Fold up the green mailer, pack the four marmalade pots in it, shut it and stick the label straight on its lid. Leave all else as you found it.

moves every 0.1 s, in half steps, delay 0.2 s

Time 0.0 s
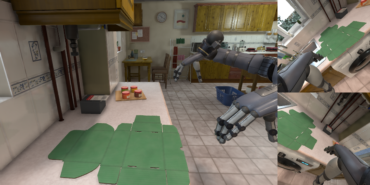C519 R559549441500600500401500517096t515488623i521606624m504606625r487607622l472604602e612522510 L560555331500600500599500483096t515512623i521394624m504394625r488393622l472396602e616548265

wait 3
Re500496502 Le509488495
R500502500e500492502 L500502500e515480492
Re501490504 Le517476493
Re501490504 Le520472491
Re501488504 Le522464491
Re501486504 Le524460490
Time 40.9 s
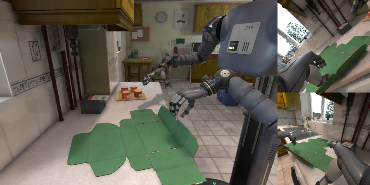C519 R526564463510577437412477458096t516465608i521629608m504629610r488629606l470621588e610532543 L537572397463593492593537501028t515474624i521432625m504431625r488431622l472429609e618567337

R459500508498506464500t500508504i500487508m500487508r500487508l500489508 L504556500500500502500
R459500508498506464500t500505503i500487508m500487507r500487507l500488507 L500550500e515496491
R461498508500506466500t500504502i500487506m500487504r500488505l500490505 L498544500i500501500m500501500r500502500l500502500e506496492
R462498506500506466500t500504502i500488503m500488502r500489502l500491504 L490538497t500497500i500505500m500504500r500505500l500505500e500498496
R461498508498506466500t500507504i500490502m500489501r500489501l500493503 L484534495m500504500r500505500l500505500e496500498
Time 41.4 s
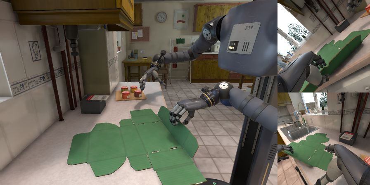C519 R517563465530570435407505463096t515479618i521607623m504608624r488609620l472600605e591526547 L537586397461592491592539500028t515474624i521432625m504431625r488431622l472429609e624566335

R461500508498506466500t500508504i500488500m500488500r500488500l500490503 L486520495i500505500m500504500r500505500l500505500e494500498
R461500508500506466500t500512504i500489500m500488500r500488500l500483502 Lt500497500i500505500m500505500r500505500l500505500
R461500508500506468500t500513503i500490500m500488500r500488500 L500500500i500505500r500505500l500505500
R462500506498506468500t500510501i500489500m500488500r500488500l500491499 Lt500497500i500505500m500505500r500505500l500505500
R464500506498506466500t500512500i500489500m500488500r500488500 L500500500t500497500i500505500m500505500r500505500l500505500
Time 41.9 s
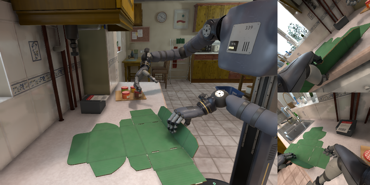C519 R507563467547557432412535468083t515491624i521588626m504589625r488590622l472580610e576526544 L535592396461592491592539500017t515471624i521439625m504438625r488439622l472437609e623566334

R464500506500506466500t500511500i500489500m500489500r500489500 Lt499497500i500505500m500505500r500505500l500505500
R461500508500506466500t500511500i500495500m500495500r500495500 Lt499497501m500505500r500505500l500505500
R461502508500506466500t500511500i500496500m500496500r500496500 Lt500497500i500500499m500505500r500505500l500505500
R476500505499504476500t500511500 Lt500496500m500505500
R492500500t500507500m500499500 Lt500494500i500499500
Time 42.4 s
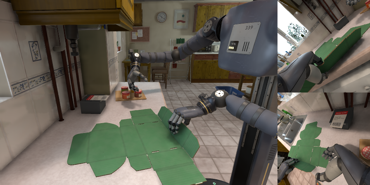C519 R497562469559538429426561472051t515509625i521575626m504574625r488575622l472575609e562530535 L535592396461592491592539500007t515467624i521445626m504445625r488447622l472445609e623566334

Rt500509499i500494499m500497499 L502500500i500499500
R502500500t500504500i500499500m500500499 Lt500495500i500499500
Rt500507499i500497499m500499499 Lt501492497i500504499m500503498r500502500l501502500
R492500500502504492500t500501500i500503500m500501500 L498480500500500496500t502481491i499510496m500507496
R482502501505510480500m500501501 L496452500502500492500t504471485i499516493m500510494
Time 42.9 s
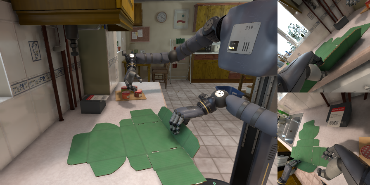C519 R495562469561533428431567472035t515521624i521570625m504571625r488573622l472575609e560531533 L535592396461592491592539500001t515461625i521443625m504448626r488449622l472447609e623566334

R478502501508514474500 L496434498507502488500m501510494
R476502501508516474500 L496430498511504489500m501511495r501505498e468494494
R476502501508516474500 L498432496515508491500
R478502499508516474500 L498434494519510491500r501504498
R478500501508516474500 L496432492521510491500t502473486r500501499
